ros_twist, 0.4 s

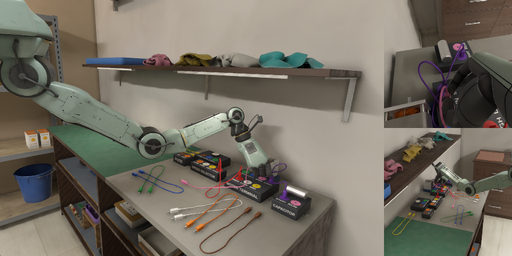R 783 -367 70, 53 -3 -85, -48 -83 -27, 0, tips 21 42 129, 24 68 131, 8 54 76, -13 52 67. Base. Camera -25 -810 468, 65 72 -25, 75 -66 3

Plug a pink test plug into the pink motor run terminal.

twist: {linear: {x: 0.001, y: 0.008, z: 0.002}, angular: {x: -0.40, y: 0.02, z: -0.01}}
gripper: {position: 0.000}
thumb: {thumb_x: 0.000, thumb_y: 0.000, thumb_z: 0.000}
index: {index_x: 0.000, index_y: 0.000, index_z: 0.000}
middle: {middle_x: 0.000, middle_y: 0.000, middle_z: 0.000}
ring: {ring_x: 0.000, ring_y: 0.000, ring_z: 0.000}
cmd_vel: {linear: {x: 0.000, y: 0.000}, angular: {z: 0.000}}
